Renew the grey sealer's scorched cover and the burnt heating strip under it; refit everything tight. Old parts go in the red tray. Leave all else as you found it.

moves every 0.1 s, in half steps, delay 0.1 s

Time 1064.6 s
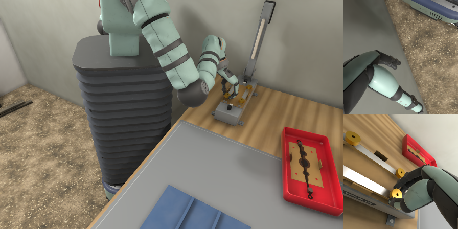C539 R562629444500600500572500430017t515524604i520553605m505554605e518592391 L419715564428567518431429487081t513510603i518411604m503411605e421599539

R499498498500476500500t500499500i500501500m501502500e514480472
R499498498500456500500t500499500i500502500m501502500
R499498498500432500500t499498500i500502500m500503500
R501498497500408500500t499498500i500502500m500503500
R502498499500392500500t499497500i500502500m500503500e533386415
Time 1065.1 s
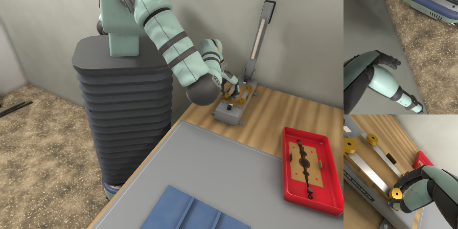C539 R561630444500600500594500465023t515522605i521557606m506557605e524583381 L419715564428567518431429487081t513510603i518411604m503411605e420599539

R500496500501384502500
R500496500501382502500t499499500i500502500
R500496500503382501500e518396460
R500496500503386501500t499500500
R500496500503396501500t499500500e552396516
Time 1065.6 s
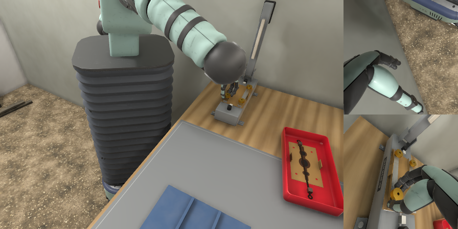C539 R561630444500600499575501566027t514519604i521559606m506560605e530555364 L419715564428567518431429487081t513510603i518411604m503411605e421599539

R501494502503408501500
R501494504503414501500
R505496503502416499500e595380639
R509492497499418498500
R507492496497408499500t499500500e551444633
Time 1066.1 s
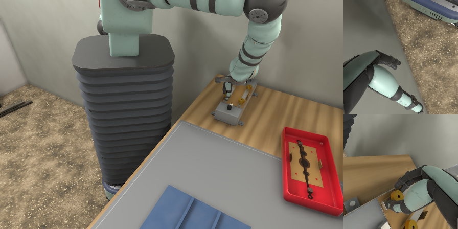C539 R561630444501600501500499600027t513519605i521559606m506560605e549526382 L419715564428567518431429487081t513510603i518411604m503411605e421599539

R503494497498394501500e530486597
R499496496496384501500e519512570
R499496496496382499500e513526553
R499498496497382499500e511540539
R499498498497384499500e507542534
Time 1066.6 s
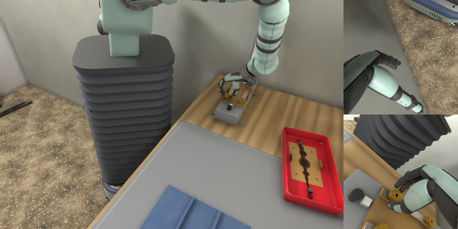C539 R561629444500600501415499553028t513519605i521559606m506560605e558523405 L419715564428567518431429487081t513510603i518411604m503411605e421599539

R502498499497396499500e504536532
R504496499497418499500
R502498499497448499500
hold
hold
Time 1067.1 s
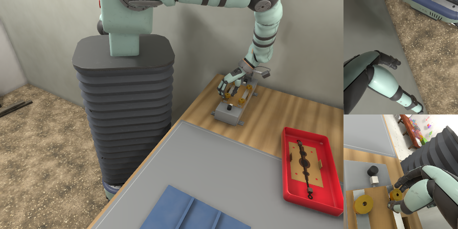C539 R562630444500600500402500482028t513519605i521559606m506560605e559529414 L419715564428567518431429488081t513510603i518411604m503411605e421599539

Rt500501500i499498500m500498500
R497498499500504500500t500505500i499494500m500494500
R497496499500506500500
R499496498500510500500t500505500
R500498500500518500500t501512497i499494498m499495498
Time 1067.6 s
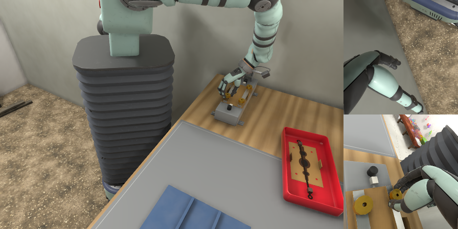C539 R562629444500600500401500485021t512522605i520555606m506556606e559529414 L419715564428567518431429487081t513510603i518411604m503411605e421599539

R498498501500526500500t503525490i498488495m499488494
R497496499500544500500t504530487i498485494m499485493
R497496499502562499500t503526489i498487495m499488494
R497496499501584497500t503527489i498485495m499486494
R497496499499604498500t503525490i498486496m499487495
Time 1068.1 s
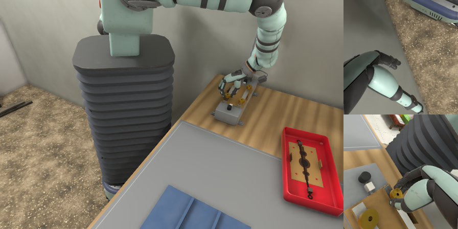C539 R562630444500600500404500526016t513525604i520554605m505554605e558530406 L420715564428567518431429487081t513510603i518411604m503411605e421599539

R497496499500612500500t503522491i499487496m500489495
R500496500502614499500t502519493i499490497m501491496
R500496500502614499500t502515495i499492497m501493497
R498496501502612499500t501512497i498494498m500494498
R498496501502612499500t501509497i498495498m500495498
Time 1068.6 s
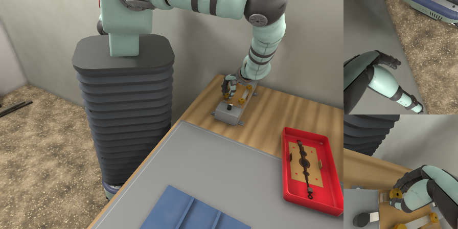C539 R562630444500600499476501597017t513524604i521554605m506554605e551529384 L419715564428567518431429487081t513510603i518411604m503411605e421599539

R500496500500612500500t501509498
R500498500500612500500t501510497
R500498500499614498500t502515495i499492498m499493497
R499496498499614498500t503523492i498489497m499490496e497548497
R501496497499612498500t503527490i498487496m499488495
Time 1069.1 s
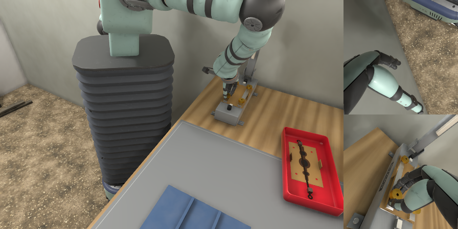C539 R562630444499600500574501567017t513524604i520554605m505554605e547530378 L419715564428567518431429487081t513510603i518411604m503411605e421599539

R502498499499612498500t503527489i498485495m500487495e511562528
R502498499499610498500t502525490i498486495m500488495
R500498500497604499500t501522492i498488496m500490496e501580535
R501496502497596499500t501518494i498491497m499492497e479606520
R500496506499580498500t501514496i498493498m500494498e430658498
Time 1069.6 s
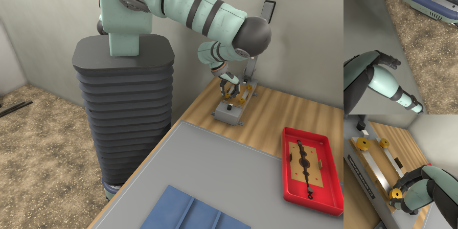C539 R562630444499600500596501471016t512524604i521553605m506554605e549548385 L419715564428567518431429487081t513510603i518411604m503411605e421599539

R500496506501560497500t502511497i498495498m500495498e372704501
R500496500499550498500t504506498i499497499m500495498
R497500492497536499500t504505499m500495498e378632545
R497500492t502508498i499496499m500493497e442552523
Rt500515496i499493498m500491497e485512505
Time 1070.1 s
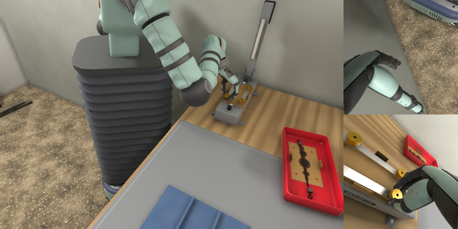C539 R562629444499600501572501431018t515524604i520554605m505555606e520591390 L419715564428567518431429487081t513510603i518411604m503411605e420599539

R499500496t500522492i498488496m499488495
Rt500520493i498490497m499489496
R499498496499494498500t500509498i499496499m500496499
R497498497498484501500t500499500i500501500m501501500
R497498497498464501500t499499500i500502500m501502500e520466460
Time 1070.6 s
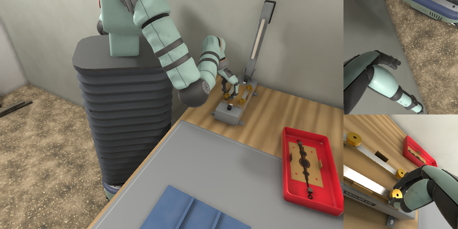C539 R562629444500600500574500433017t516524604i520553605m505555606e519592390 L419715564428567518431429488081t513510603i518411604m503411605e420599539

R499500496500442500500t499498500i500502500m500503500
R501500497502416499500t499498500i500502500m500503500
R502498499500394500500t499497500i500503500m500503500
R500496500500384500500t499497500e527384422
R500496500501382502500
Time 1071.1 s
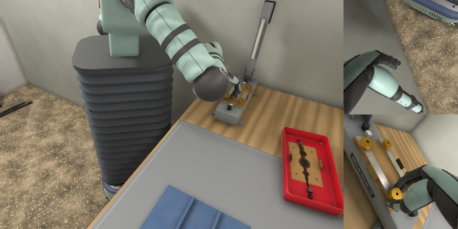C539 R562630444500600499600500497025t515520605i521558605m506559606e527574374 L419715564428567518431429487081t513510603i518411604m503411605e421599539

R500496500501382502500t499499500
R500496500503382501500t499500500i499501500e526398477
R501496502503390501500t499500500m499500500e548392505
R501496502503402501500t499500500
R501496502503410501500
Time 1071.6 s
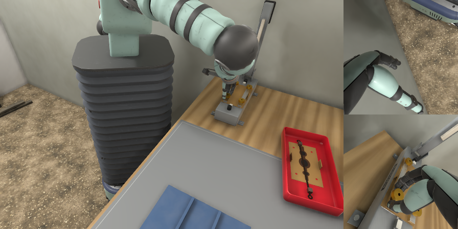C539 R561630444499600499552501585028t514519605i520559605m506560606e535546365 L419715564428567518431429487081t513510603i518411604m503411605e420599539

R505494503504414499500
R509492497501416497500e583390649
R511490494499412496500e558430637 Le501500502
R501492496498396501500e536472608
R499496496498384501500e523506577
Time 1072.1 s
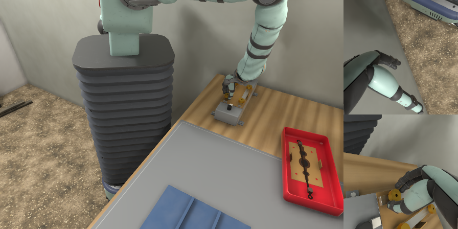C539 R562630445501600501473499596028t513519605i520559605m505560606e554521394 L419715564428567518431429487081t513510603i518411604m503411605e421598540

R498496494498382501500e514520554
R500496494497382499500e510532543
R500498494497380499500e508540537
R500498494496390499500e506534538
R503496495496408499500e504522537
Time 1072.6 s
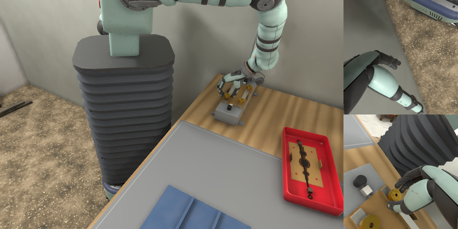C539 R561630444500600501402499521028t513519605i520559605m505560606e558527408 L419715564428567518431429487081t513510603i518411604m503411605e421599540

R503494495497432499500
R501496496499466498500
hold
R499498498498498501500
R499498498
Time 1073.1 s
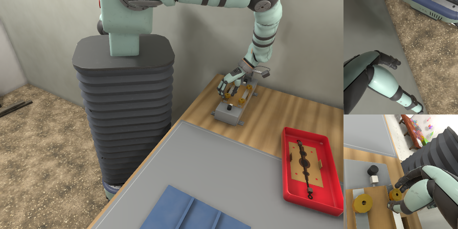C539 R562630444500600500402500481028t513519605i520559605m505560606e559529414 L419715564428567518431429487081t513510603i518411604m503411605e421599540

hold
Rt500505500i500496500m500495500
R497496499500502500500i500495500m500494500
R497496499500506500500t500505500i500495500
R499498498500508500500t500510498i500495499m500495498
R499498498502512499500t503528489i498488496m500487494
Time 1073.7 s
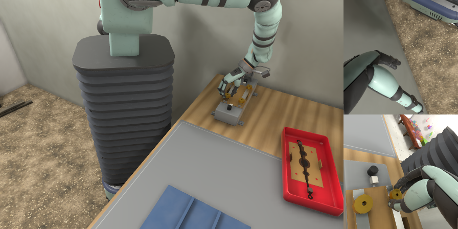C539 R562630444499600499401499483021t513522605i520556605m505555606e559529414 L419715564428567518431429487081t513510603i518411604m503411605e421599540

R499496498501518497500t505539479i497481492m499481490
R497496499499530498500t504535482i498484493m499483491
R497496499500550500500t504532485i498483494m500483492
R497496499500570500500t503528487i499485495m501486494
R497496499500592500500t502525490i498487496m501488495
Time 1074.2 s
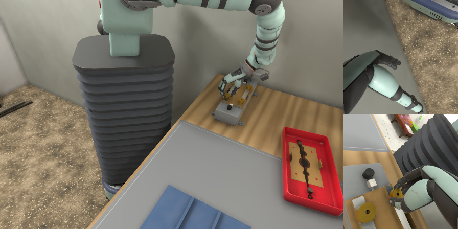C539 R562630444500600500400500509015t513526604i520554605m504553605e558530408 L420715564428567518431429487081t513510603i518411604m503411605e421599540

R497496499502606499500t502519493i498491497m500491496
R497496499502612499500t501513496i498494498m501494498
R497498499500614500500t501509498i499496499m500495499
R498498501500614500500t501507498i499497499m500496499
R498496501502614499500t502507498
